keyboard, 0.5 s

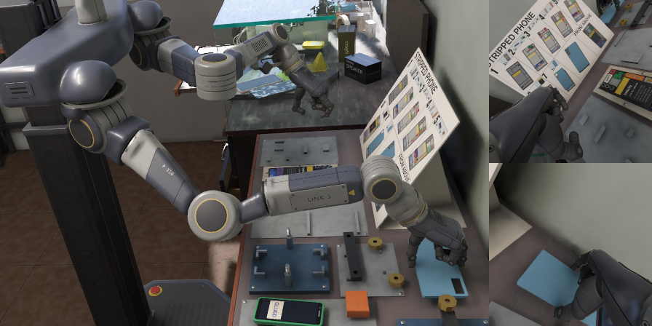R 296 733 769, 0 100 0, 100 0 -10, 52, tips 15 0 124, 15 91 125, 6 44 71, -10 40 63, -21 40 57. L 117 663 1296, 0 100 0, -86 0 51, 27, tips 16 -17 106, 16 -76 108, 6 -43 74, -10 -40 66, -21 -39 60. Base. Camera 765, -6 52 85, 99 11 0

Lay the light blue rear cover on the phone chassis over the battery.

R> a78 r18 w40 q15 x15 L> x1
